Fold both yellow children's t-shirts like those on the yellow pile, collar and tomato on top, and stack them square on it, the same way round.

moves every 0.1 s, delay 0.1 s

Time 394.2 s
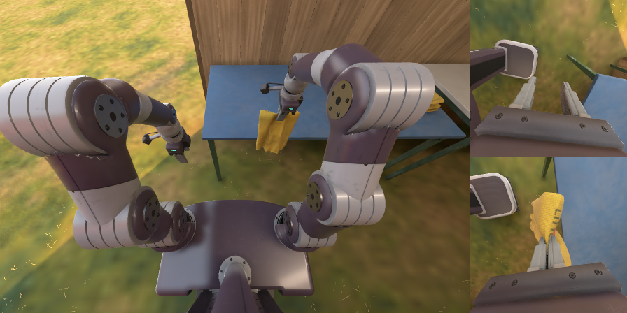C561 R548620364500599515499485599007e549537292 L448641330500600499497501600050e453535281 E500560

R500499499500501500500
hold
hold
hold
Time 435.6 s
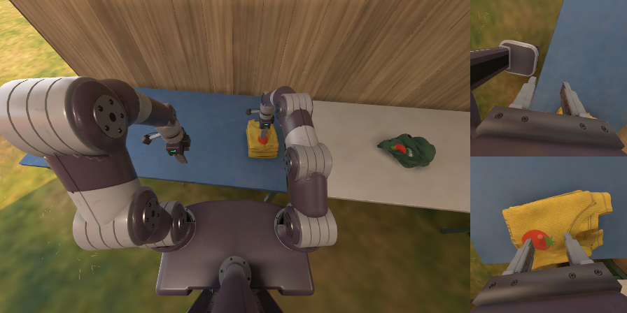C561 R540679392500600500498500600060e544582334 L448641329500600499497501600050e453535281 E500560

R500505499
R500505499
R500505499
R500505499
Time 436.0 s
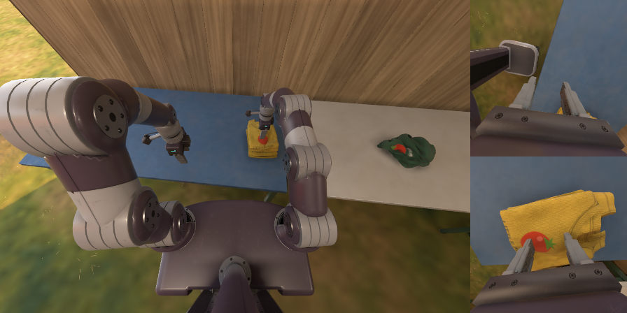C561 R540681392500600500498500600060e544584335 L448642329500600499497501600050e453535281 E500560

R500505499
R500505499
R499505499
R499505499
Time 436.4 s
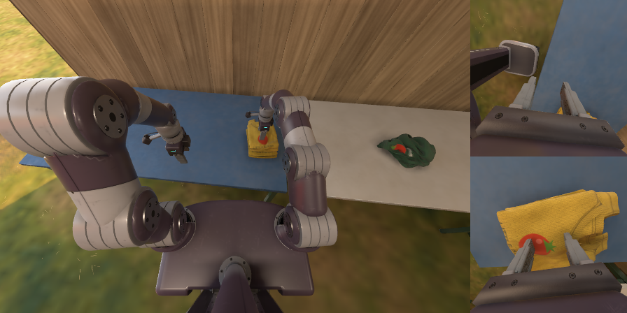C561 R539683392500600500498500600060e544586336 L448641329500600499497501600050e453535281 E500560

R500504499
R500504499
R500505499
R500505499
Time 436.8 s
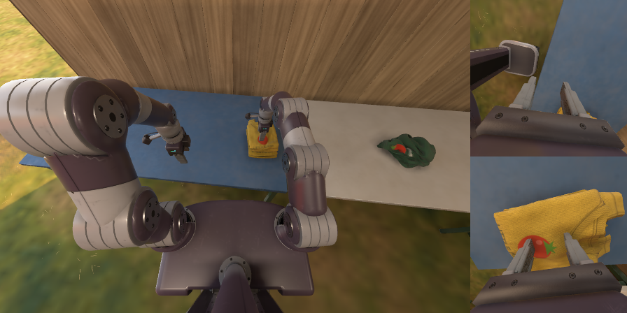C561 R539686392500600500498500600060e543587336 L448642329500600499497501600050e453535281 E500560

R500505499
R500505499
R500505499
R500505499
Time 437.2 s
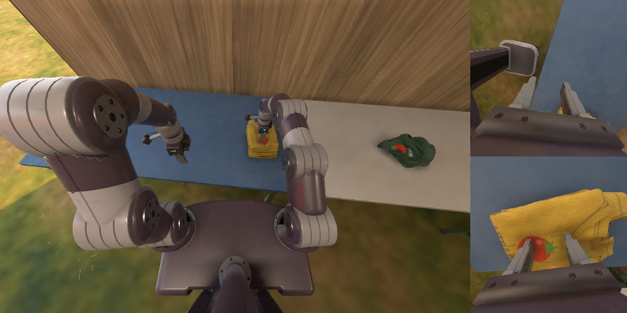C561 R539688392500600500498500600060e543589337 L448642329500600499497501600050e453535281 E500560

R500505498
R500505498
R500505499
R500506499
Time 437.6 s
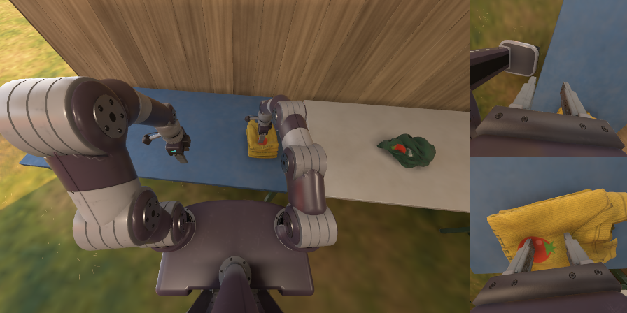C561 R539691392500600500498500600060e543591337 L448642329500600499497501600050e453535281 E500560

R499506499
R499506499
R501499499
hold
